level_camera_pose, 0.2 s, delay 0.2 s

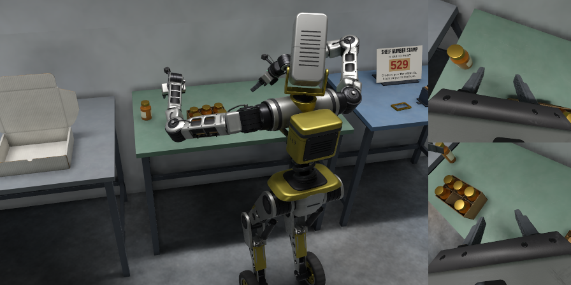R 215 975 1782, -56 77 31, 49 0 87, 64. L -206 1020 1768, -18 74 64, 96 0 27, 64. Base. Camera 1174, 0 60 80, 100 -1 0
R554744696444577531549500587064 L449755692482574564596500527064 B500500500

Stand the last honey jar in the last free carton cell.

L425755696477572566595500533064
